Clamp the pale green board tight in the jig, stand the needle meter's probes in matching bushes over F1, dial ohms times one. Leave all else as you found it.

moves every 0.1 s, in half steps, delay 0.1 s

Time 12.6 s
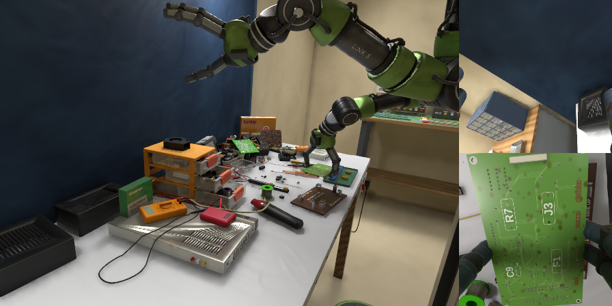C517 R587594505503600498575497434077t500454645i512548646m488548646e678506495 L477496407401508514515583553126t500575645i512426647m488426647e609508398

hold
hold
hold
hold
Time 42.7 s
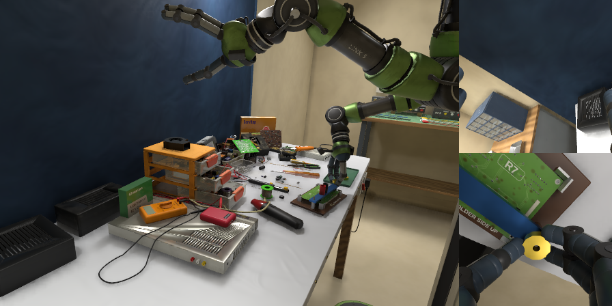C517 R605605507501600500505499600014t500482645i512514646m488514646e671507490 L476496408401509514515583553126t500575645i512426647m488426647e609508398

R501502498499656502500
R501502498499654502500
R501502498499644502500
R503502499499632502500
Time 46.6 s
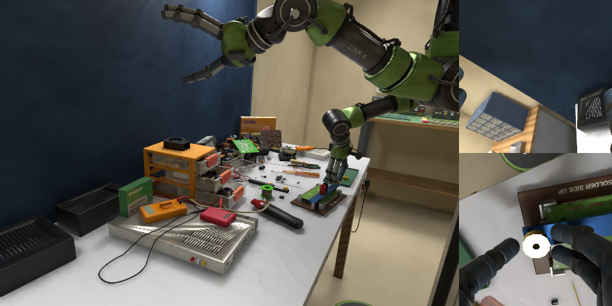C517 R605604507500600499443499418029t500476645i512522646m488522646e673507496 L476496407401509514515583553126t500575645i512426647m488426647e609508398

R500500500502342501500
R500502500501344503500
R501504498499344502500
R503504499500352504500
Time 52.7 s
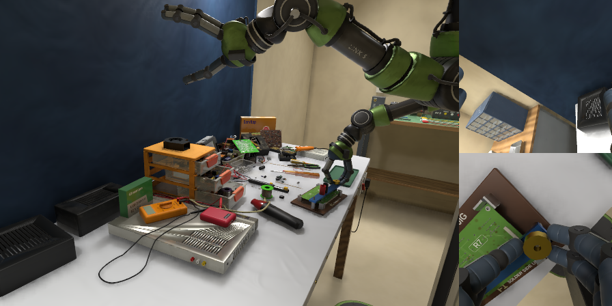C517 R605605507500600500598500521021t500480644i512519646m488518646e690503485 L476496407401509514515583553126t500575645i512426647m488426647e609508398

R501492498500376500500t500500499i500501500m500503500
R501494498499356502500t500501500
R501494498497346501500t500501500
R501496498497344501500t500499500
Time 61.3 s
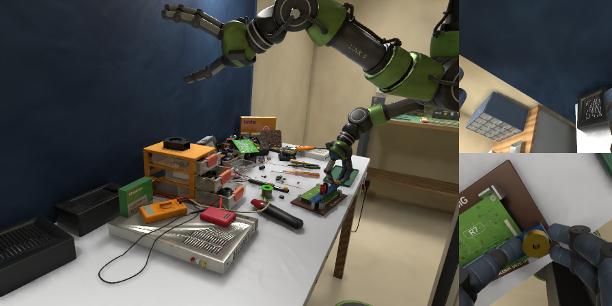C517 R605604507500600500589499546024t500479645i512520647m488521646e687503483 L476496407401509514515583553126t500575645i512426647m488426647e609508398

R501496498497344501500t500499500
R503498499498342499500t500498501i500501500
R504498500498342499500
R504498500499342497500m500501501
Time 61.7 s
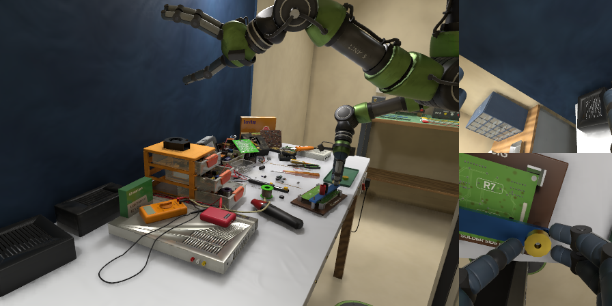C517 R605604506499600501516499599027t500478645i512522647m488521646e674507489 L476496408401509514515583553126t500575645i512426647m488426647e609508398

R504498500499342497500
R504498502500344496500m500501500
R504498502501344498500
R504498502501344498500
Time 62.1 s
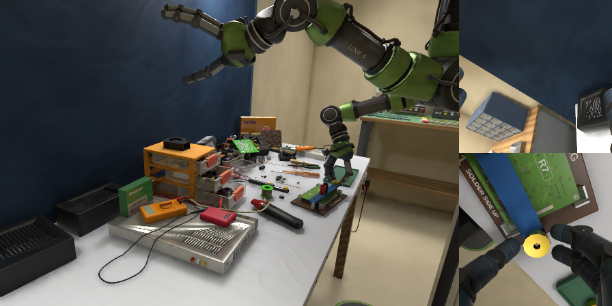C517 R605604506498600500445499583028t500477646i512522647m488523647e667507493 L476496408401509514515583553126t500575645i512426647m488426647e609508398

R504498502501342498500
R504498502501342498500
R504498502501342498500
R502498501501344498500
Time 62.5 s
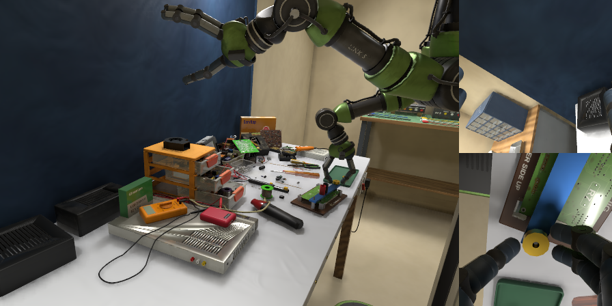C517 R605604507499600499401499513028t500477646i512522647m488523646e664508495 L476496408401509514515583553126t500575645i512426647m488426647e609508398

R502498501503344499500
R502498501502344501500
R502498501502342501500
R502498501502342501500
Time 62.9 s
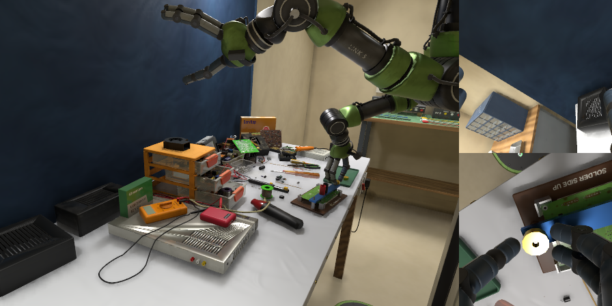C517 R605604507500600499424499435028t500477646i512522647m488523646e669507495 L476496407401509514515583553126t500575645i512426647m488426647e609508398

R502500501502342501500
R500502500502344501500
R500502500499344502500
R501504498499344502500
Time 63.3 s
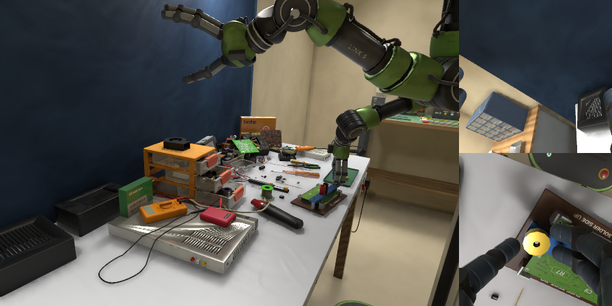C517 R605604507501600499510499401028t500477646i512522647m488523646e683505497 L476496408401509514515583553126t500575645i512426647m488426647e609508398

R503504499500356504500t500502499i500498499m500499500
R503504499500380504500t500506498i500496499m500497499
R501502498500416504500t500502500i500499500m500499500
Rt500505499i500497499m500497499
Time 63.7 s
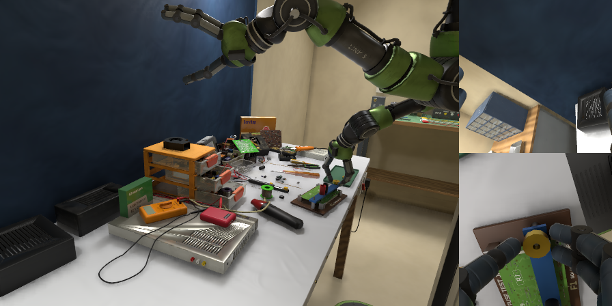C517 R605605507502600500576499435024t500480645i512520646m488521646e691503495 L476496408401509514515583553126t500575645i512426647m488426647e609508398

R500500500500480504500t500507498i500494499m500495499
Rt500498501i500501501m500499501
R502498501499498502500i500502501m500501501
Rt500495501i500503501
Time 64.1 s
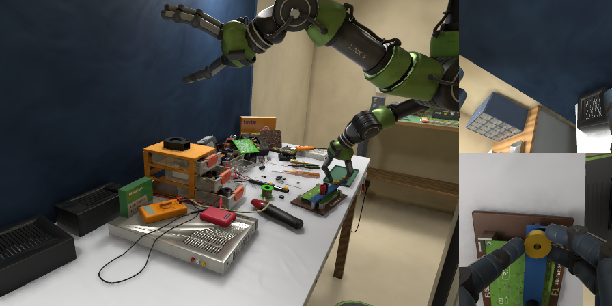C517 R605605507500600500584500446019t500482644i512518646m488518645e692503494 L476496408401509514515583553126t500575645i512426647m488426647e609508398

Rt500498500
hold
R500500500t500505500i500496500m500496500
Ri500495500m500495500
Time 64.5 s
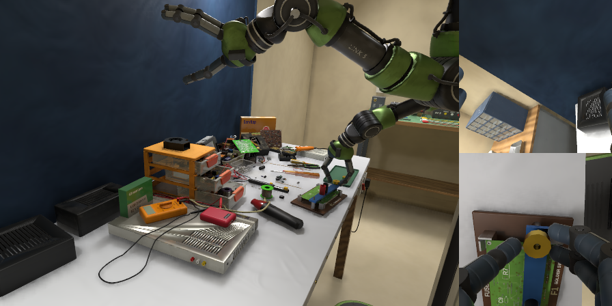C517 R605605507500600500584500446024t500479645i512520647m488520646e692502493 L476496408401509514515583553126t500575645i512426647m488426647e609508398

Rt500505500
Rt500503499i500497499m500498499
Rt500507497i500494498m500494498
Rt500512495i500490496m500491496
R503500499500504500500t500511496i500491497
R503498499500524500500t500511496i500490497m500491497
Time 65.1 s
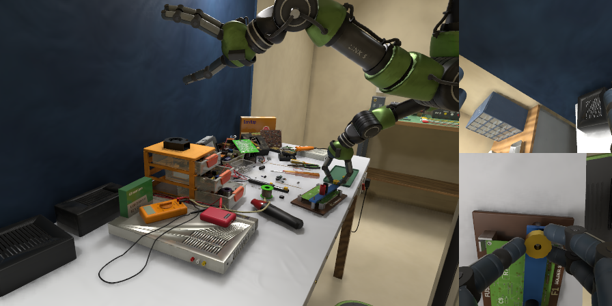C517 R605605507500600500584500446015t500483645i512516646m488516646e692503493 L476496408401509514515583553126t500575645i512426647m488426647e609508398

R503498499500550500500t500512495i500489496m500490497
R503498499500586500500
R502498501500618500500i500491496m500492497
R502498501500640500500
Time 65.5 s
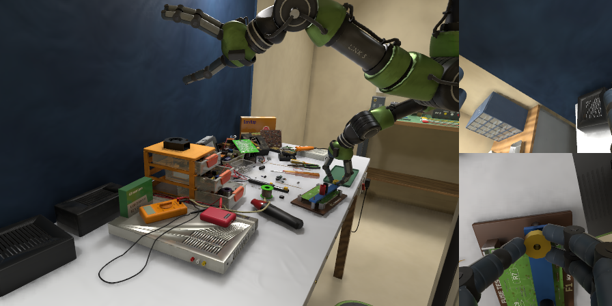C517 R605605507500600499559499419015t500483645i512515646m488515646e689504496 L476496408401509514515583553126t500575645i512426647m488426647e609508398

R502498501503650499500
R503498499503654499500
R503498499501654498500
R503498499501654498500t500513495i500489496m500491497
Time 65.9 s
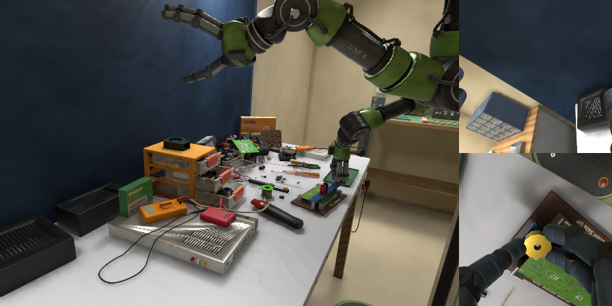C517 R605605507499600499482499402015t500483644i512515646m488515646e677506497 L476496408401509514515583553126t500575645i512426647m488426647e609508398

R503498497499654497500t500514495m500490497
R503498497500654496500
R502498496499656497500
R502498496499656497500
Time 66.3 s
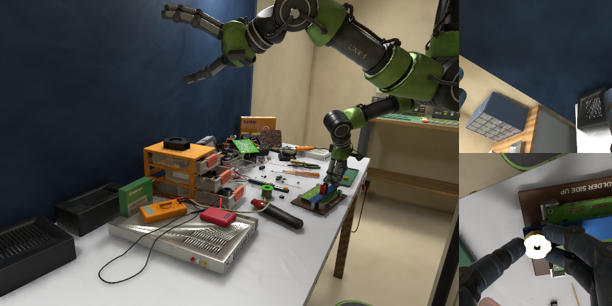C517 R605605507499600500415499447014t500483645i512515646m488515646e667507495 L476496408401509514515583553126t500575645i512426647m488426647e609508398

R502498496499654497500
R501498498499654497500t500513495i500491497m500492497
R501498498497654497500
R499498497496654498500t500512495
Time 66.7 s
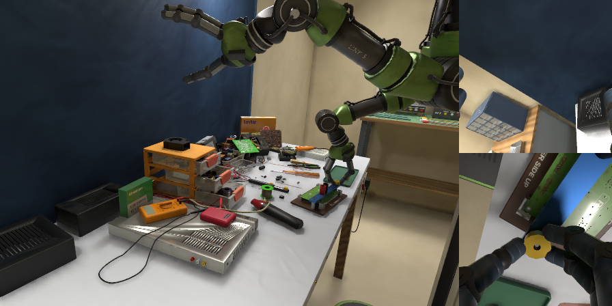C517 R606605507499600501401499517014t500483645i512515646m488515646e663508495 L476496408401509514515583553126t500575645i512426647m488426647e609508398

R499498497498654499500i500492497m500493497
R499498497498654499500t500511496
R499498497498654499500
R498498499498654499500
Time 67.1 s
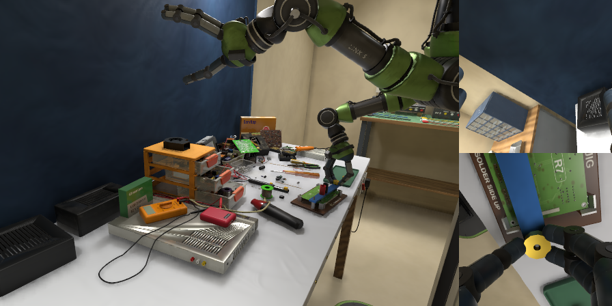C517 R605605507500600500455500589015t500483645i512515646m488515646e667507493 L476496408401509514515583553126t500575645i512426647m488426647e609508398

R498498499500654500500t500513495i500491497m500492497
R498498499500652500500
R500498500499652502500
R500498500499652502500
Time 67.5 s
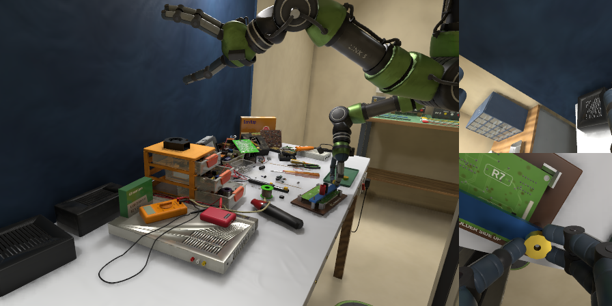C517 R605605506501600500536500593015t500484645i512515646m488516646e676506487 L476496407401509514515583553126t500575645i512426647m488426647e609508398

R499498502501652503500
R499498502502642501500
R502498501502630501500
R502498501501598503500
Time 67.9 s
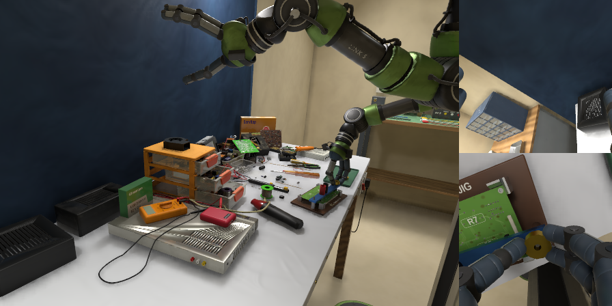C517 R605605507502600500591498540015t500484645i512515646m488515646e687504484 L476496407401509514515583553126t500575645i512426647m488426647e609508398

R502498501500560504500
hold
hold
Rt500511496
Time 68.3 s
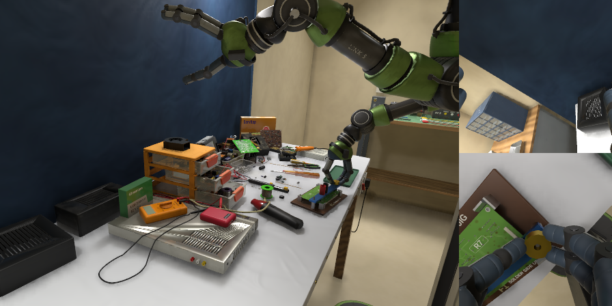C517 R605605507500600500599500516015t500484645i512515646m488516646e690503485 L476496408401509514515583553126t500575645i512426647m488426647e609508398

hold
Rt500508497i500493498m500494498
Rt500502499i500498499m500498499
Rt500499500i500501500m500501500
Rt500498500i500502500m500502500
Rt500498500i500502500m500502500
Ri500502500m500502500
R501498498500494500500t500497500i500503500m500503500
R503498499500470500500t500498500m500503500
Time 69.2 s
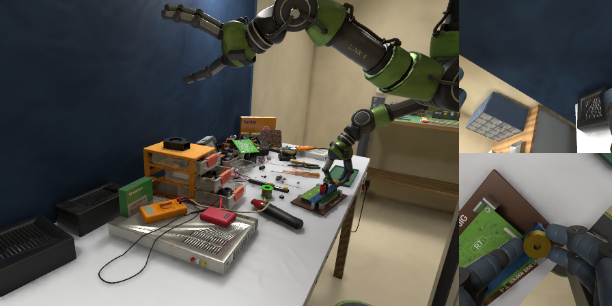C517 R605605507500600500599500516021t500480645i512519647m488519646e690503485 L476496408401509514515583553126t500575645i512426647m488426647e609508398

R501494498500438500500t500498500i500503500
R503492499500400500500t500498500i500503500m500502500
R499492497499372502500
R501494498497354501500
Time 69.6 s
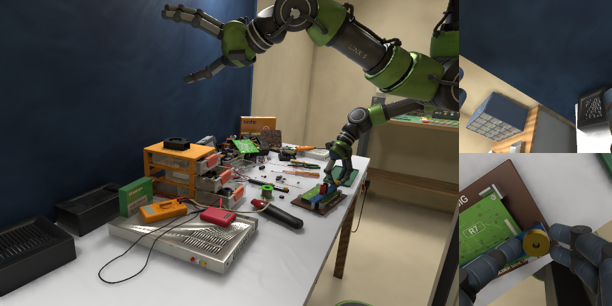C517 R605604507501600501583499556027t500477645i512522647m488521646e686504483 L476496407401509514515583553126t500575645i512426647m488426647e609508398

R501496498497346501500
R503496499498344499500t500499501
R504498500498342499500m500501501
R504498500499342497500
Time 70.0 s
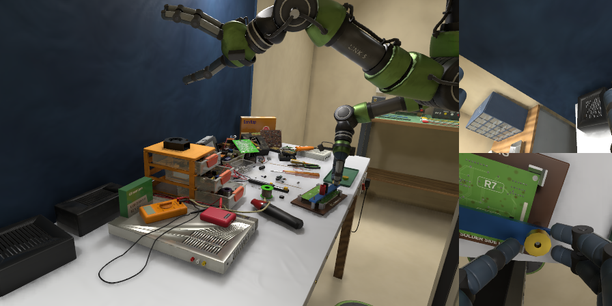C517 R605604506499600501525499597028t500477645i512522647m488522646e678506486 L476496408401509514515583553126t500575645i512426647m488426647e609508398

R504498502499342497500
R504498500499342497500
R504498502499342497500
R504498500501344498500
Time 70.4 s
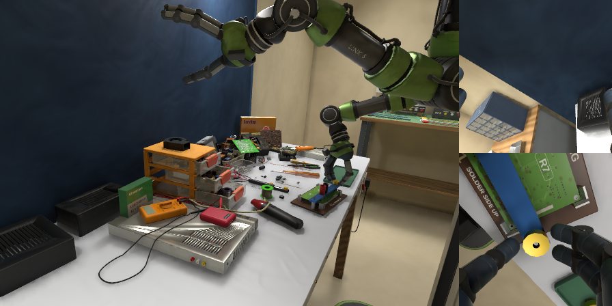C517 R605604507498600500435499576029t500476646i512522647m488523647e666507494 L476496408401509514515583553126t500575645i512426647m488426647e609508398

R504498502501344498500
R504498502501344498500
R504500502501344498500
R502500501501344498500
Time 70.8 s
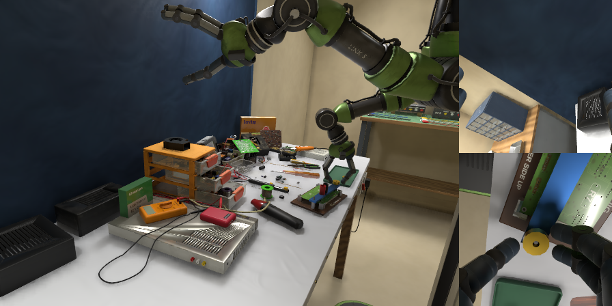C517 R605604507499600499401499512029t500476646i512522647m488523647e664508495 L476496408401509514515583553126t500575645i512426647m488426647e609508398

R502500501503342499500
R502498501502342501500
R502498501502342501500
R502498501502344501500
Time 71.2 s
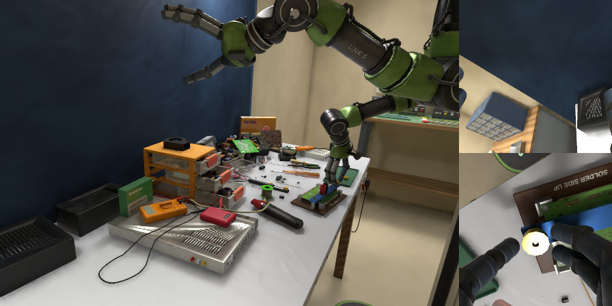C517 R605604507499600499426499433029t500476646i512522647m488523647e668507495 L476496407401509514515583553126t500575645i512426647m488426647e609508398

R500498500502344501500
R500500500502344501500
R500502500501342503500
R501504498499342502500
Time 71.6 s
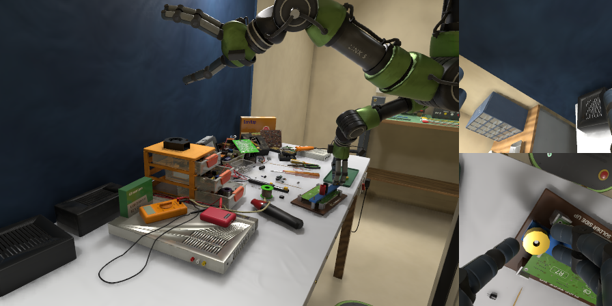C517 R605604507501600499501499400029t500476646i512522647m488523647e678506497 L476496408401509514515583553126t500575645i512426647m488426647e609508398

R503504499499348502500t500502500m500499500
R501504498500372504500t500505499i500497500m500496499
R500502500500402504500t500501500i500499500m500499500
R500502500500440504500t500501500i500498500m500499500
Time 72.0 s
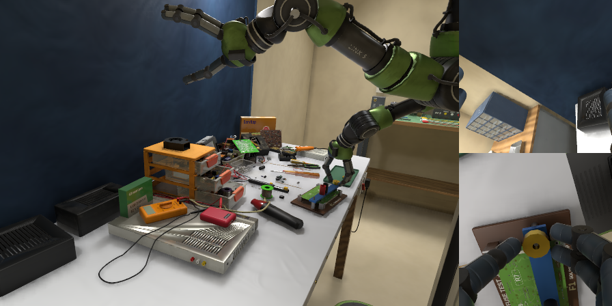C517 R605605507501600500576499435025t500479645i512521647m488521647e691503495 L476496408401509514515583553126t500575645i512426647m488426647e609508398

hold
hold
hold
R500498500499500502500
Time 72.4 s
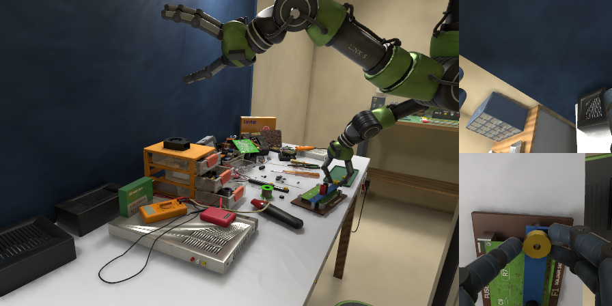C517 R605605507500600500584500446025t500479646i512520647m488521647e692503494 L476496408401509514515583553126t500575645i512426647m488426647e609508398

hold
Rt500501500i500499500m500499500
Rt500506500i500495500m500494500
R503500499
Ri500495500m500494500
Rt500504498i500497499m500497499
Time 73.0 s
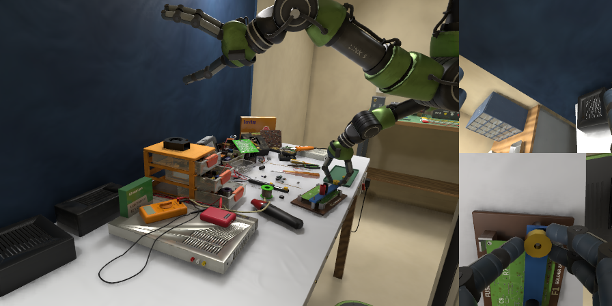C517 R605605507500600500584500446018t500482646i512517647m488517647e692503494 L476496408401509514515583553126t500575645i512426647m488426647e609508398

Rt500512494i500492496m500492496
Rt500516492i500489495m500489495
R502500501500514500500t500514494i500490496m500491496
R503498499500536500500t500516493i500488496m500489496
R503498499500572500500t500519492i500486495m500487495
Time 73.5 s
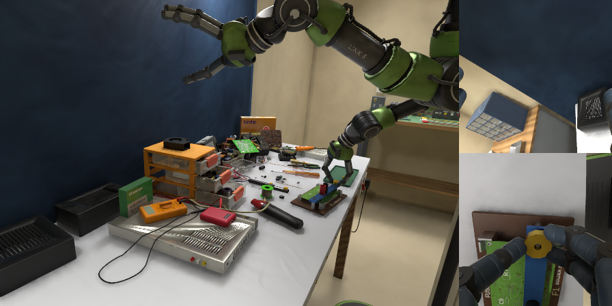C517 R605605507500600500582500443015t500484644i512516646m488516646e692503494 L476496408401509514515583553126t500575645i512426647m488426647e609508398

R504498500500606500500t500519491i500486494m500486494
R504498502500634500500t500520491i500485494
R502498501503648499500
R503498499503652499500
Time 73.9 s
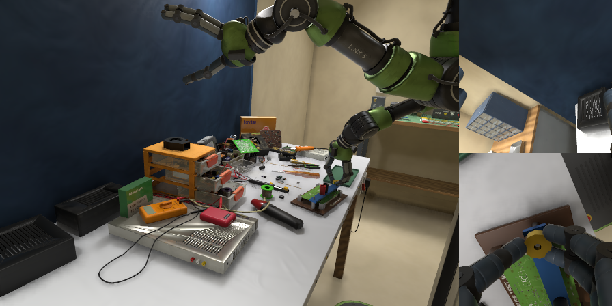C517 R605605507500600498540499408014t500484644i512515646m488515646e685505497 L476496408401509514515583553126t500575645i512426647m488426647e609508398

R503498499503654499500
R503498499501654498500
R503498499499654497500
R501498498499654497500
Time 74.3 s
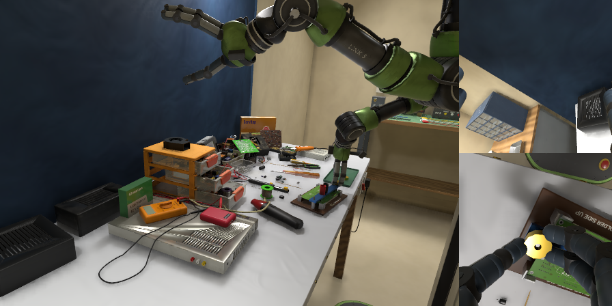C517 R605605507499600499460499408014t500484644i512515646m488515646e673507496 L476496408401509514515583553126t500575645i512426647m488426647e609508398

R502498496499654497500
R502498496499654497500
R499498497499654497500
R499498497499654497500
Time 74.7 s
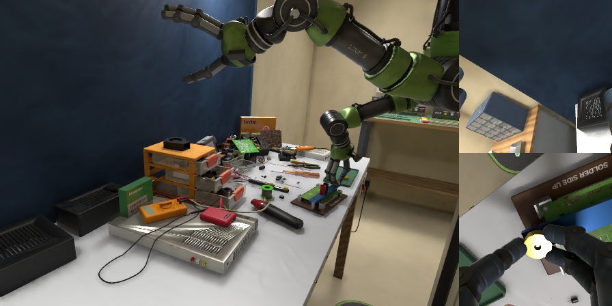C517 R606605507499600500405499468014t500484644i512515646m488515646e665508495 L476496408401509514515583553126t500575645i512426647m488426647e609508398

R499498497499654497500
R499496497499636497500
R498496499498608499500
R498498499498580499500
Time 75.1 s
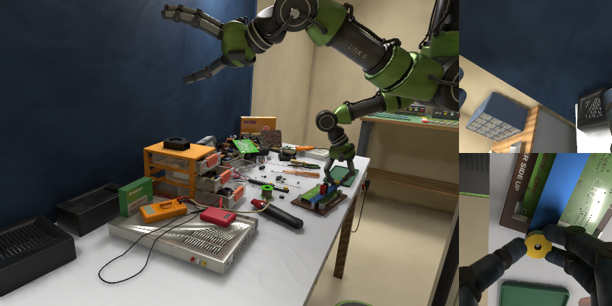C517 R606605507500600501410500544014t500484644i512515646m488515646e663508495 L476496407401509514515583553126t500575645i512426647m488426647e609508398

R498498499497564501500
R498498499499558502500
R498498499499556502500
R498498499500556500500
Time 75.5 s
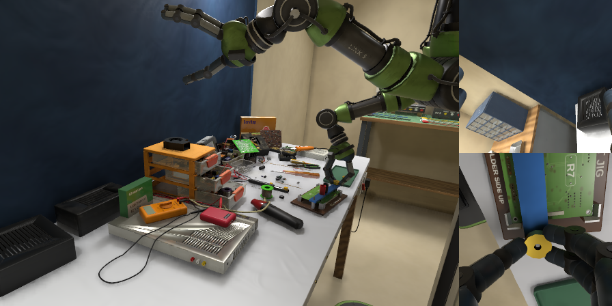C517 R606605506500600500432500573014t500484644i512515646m488515646e665508494 L476496408401509514515583553126t500575645i512426647m488426647e609508398

R498498499500556500500
R498498499500556500500
R498498499499554502500
R497498501499554502500
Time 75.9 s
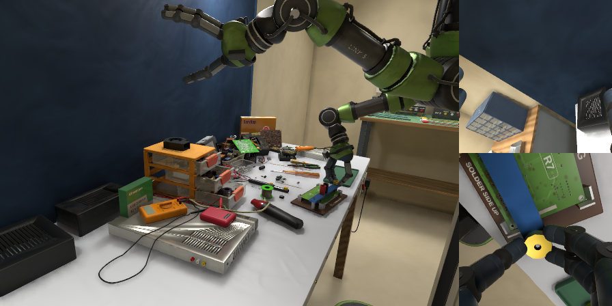C517 R606605506501600500457500590014t500484644i512515646m488515646e667507493 L476496408401509514515583553126t500575645i512426647m488426647e609508398

R497498501499554502500
R497498501500556500500
R497498501500556500500
R497498501500548500500
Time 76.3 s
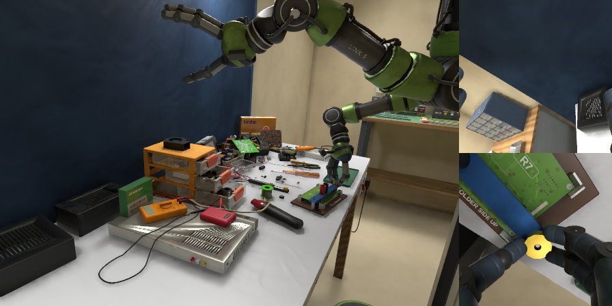C517 R605605506501600500485501599014t500484644i512515646m488515646e670507491 L476496407401509514515583553126t500575645i512426647m488426647e609508398

R499498502499538502500
R499498502501528503500
R500498500501522503500
R500498500502518501500
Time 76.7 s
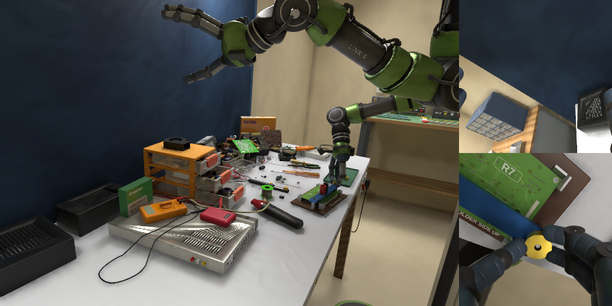C517 R605605506500600499504501600014t500484644i512515645m488515646e672507490 L476496407401509514515583553126t500575645i512426647m488426647e609508398

R500498500500518500500
R499498502500518500500
R499498502500520500500
R500498500500520500500
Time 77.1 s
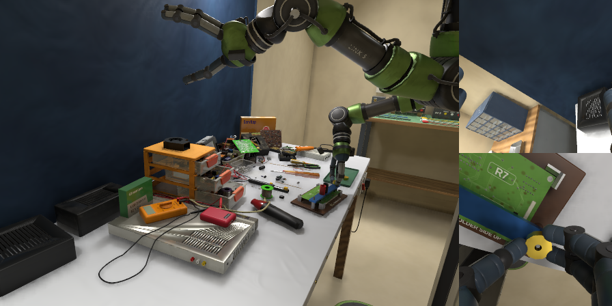C517 R605605506500600500514500599014t500484644i512515645m488516646e674507489 L476496408401509514515583553126t500575645i512426647m488426647e609508398

R502498501500520500500
R502498501499520502500
R502498501499518502500m500484494
R502498501500518500500
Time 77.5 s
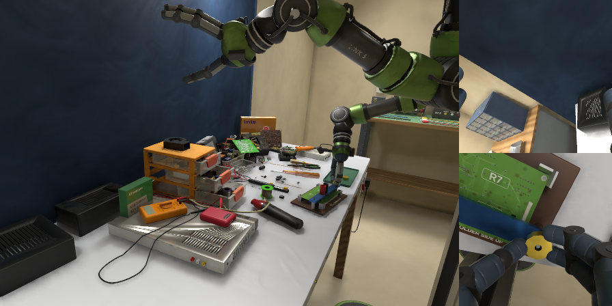C517 R605605506500600499525501597014t500484644i512515645m488516646e675506488 L476496407401509514515583553126t500575645i512426647m488426647e609508398

R502498501500518500500
R502500501500498500500
hold
hold
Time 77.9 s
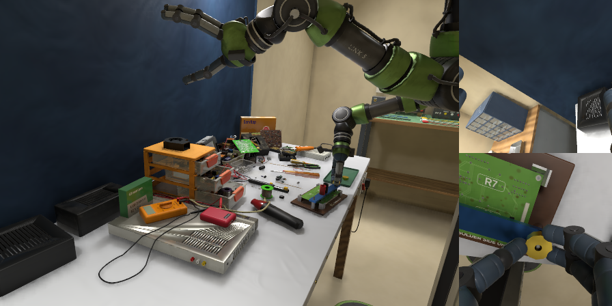C517 R605605506500600499530501595014t500484644i512515645m488516646e675506488 L476496407401509514515583553126t500575645i512426647m488426647e609508398

hold
hold
R502498501500510500500
R502498501500520500500
